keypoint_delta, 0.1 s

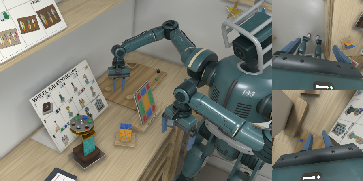R -31 991 1344, 5 97 -24, -97 0 -23, 33. L 198 806 809, 0 100 0, -69 0 72, 110. Base. Camera 1145, 4 60 80, 100 -6 0

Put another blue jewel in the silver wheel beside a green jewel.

R541534536503497490503497488 B500500500
